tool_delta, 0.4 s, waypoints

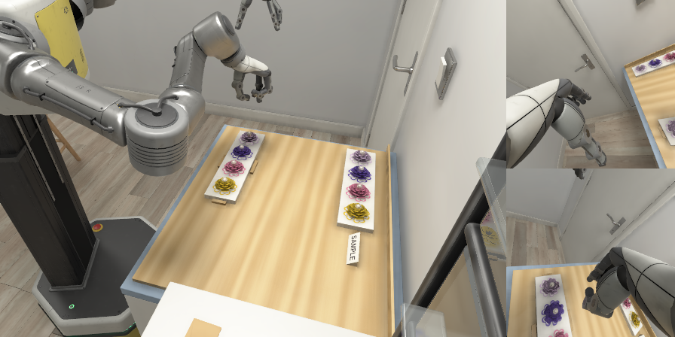R 2 486 893, 0 100 0, 86 0 51, 11, tips 18 38 120, 18 77 139, 5 54 108, -11 42 91. L 19 366 1148, 0 100 0, -100 0 -9, 104, tips 9 10 133, 25 -112 135, 6 -113 135, -11 -113 131. Base. Camera 702, 1 64 77, 100 -1 0

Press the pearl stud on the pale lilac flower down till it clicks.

R500500500499501500592t491453513i506535495m501558527r500567541 L499500501 B500500500
